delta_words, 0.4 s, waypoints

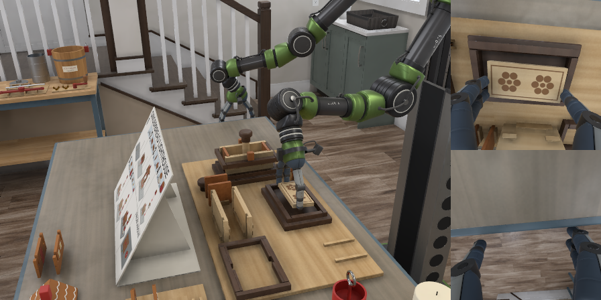R 26 715 1745, 0 100 0, -97 0 -23, 126, tips 0 -75 146, 12 74 147, -12 74 147. L 156 628 1013, -1 100 0, 22 0 -98, 112, tips 0 64 145, 12 -65 147, -12 -65 147. Base. Camera 699, -2 44 90, 100 4 0

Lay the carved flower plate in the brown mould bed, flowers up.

R right 0 tipaway 0 L left 1 down 7 away 7 ccw 1 close 14t500464501i500531502m500531502 B500500500
